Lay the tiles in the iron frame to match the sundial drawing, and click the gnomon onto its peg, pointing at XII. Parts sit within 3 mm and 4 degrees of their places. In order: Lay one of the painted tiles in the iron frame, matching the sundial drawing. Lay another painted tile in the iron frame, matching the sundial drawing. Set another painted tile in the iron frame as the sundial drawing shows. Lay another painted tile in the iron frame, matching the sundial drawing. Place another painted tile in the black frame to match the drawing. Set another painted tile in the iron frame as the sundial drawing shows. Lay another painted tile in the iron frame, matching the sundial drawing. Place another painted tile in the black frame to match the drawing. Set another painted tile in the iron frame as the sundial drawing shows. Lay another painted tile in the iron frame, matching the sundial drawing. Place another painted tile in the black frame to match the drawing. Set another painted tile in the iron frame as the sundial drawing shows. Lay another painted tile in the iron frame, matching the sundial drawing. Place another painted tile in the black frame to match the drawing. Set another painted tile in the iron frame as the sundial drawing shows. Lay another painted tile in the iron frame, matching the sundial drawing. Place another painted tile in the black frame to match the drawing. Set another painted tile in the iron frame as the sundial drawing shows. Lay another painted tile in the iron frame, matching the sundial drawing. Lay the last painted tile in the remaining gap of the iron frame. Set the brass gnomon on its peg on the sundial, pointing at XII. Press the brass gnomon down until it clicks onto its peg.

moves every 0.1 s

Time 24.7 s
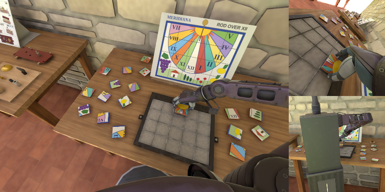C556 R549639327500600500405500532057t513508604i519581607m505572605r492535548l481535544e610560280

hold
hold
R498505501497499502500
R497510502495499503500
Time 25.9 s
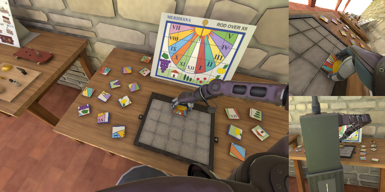C556 R549643328496600493405498530057t513508604i519581607m505572605r492535548l481535544e608563284

hold
Rt500504500m500496500
Rt500501500m500498500
R499498500t500499500i500501500m500501500
R499494500t500498500i500499500m500501500
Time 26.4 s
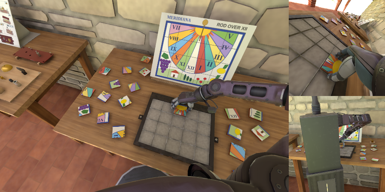C556 R549643328496600493405498530059t513506604i520582607m505573605r492535548l481535544e608563284

R499490499t500499500i500497500m500501500
R499489499i500496500
R499491499t500495500i500496499m500504500r500499502l500500501
Ri500497499r500497503l501498503
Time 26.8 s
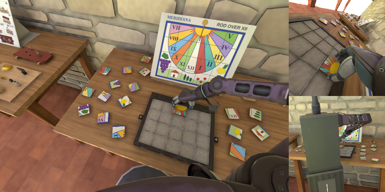C556 R549640328496600493405498530058t513505604i519577607m505574605r492535548l481535544e609562283

R499498499t500496500i500499499r500499505
Rl500499502
Ri501501500r500500503l500500501
Rl500500501
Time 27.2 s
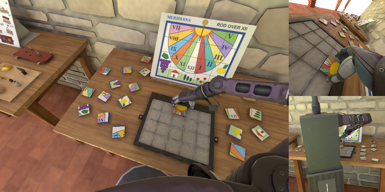C556 R549639328496600493405498530063t513501604i519576606m505577605r492534553l482533547e609561282

R499499499502501498500i500501500r500500502l500500501
R499499499505502496500l500500501
R495498505507502496500l500500501
R490498517r500500501l501500502
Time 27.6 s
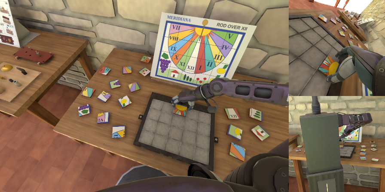C556 R548639329499600499405500532063t513501604i520577606m505577605r492534555l482533548e609561282

R486499526502501499500e486500523
R484501531
R487503526l500500501
R492507514
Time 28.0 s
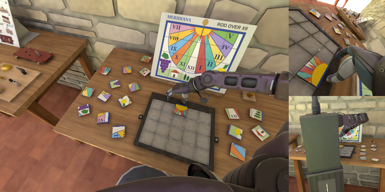C556 R544639338500600500406500533063t513501604i520577606m505577605r492534555l482533550e604561290

R497508503
R499506498
R499503496
R498502495t498501500
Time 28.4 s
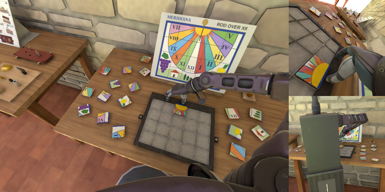C556 R543642339500600500406500533064t514501604i520577606m505577605r492534555l482533550e603562292

R497500494
R497499493
R497499493
R498500494t501500500
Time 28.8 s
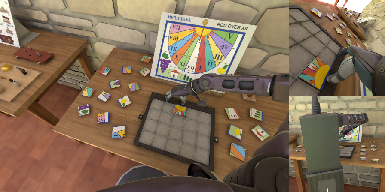C556 R543642337500600500406500533063t512501604i520577606m505577605r492534555l482533550e603562291

R498498497
R498494498
R502491494
R509490486
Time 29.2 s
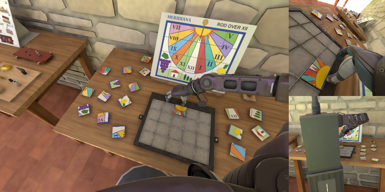C556 R543640335500600500406500533063t513501604i520577606m505577605r492534555l482533550e604561290

R515492479
R517496476
R514499480
R507500489
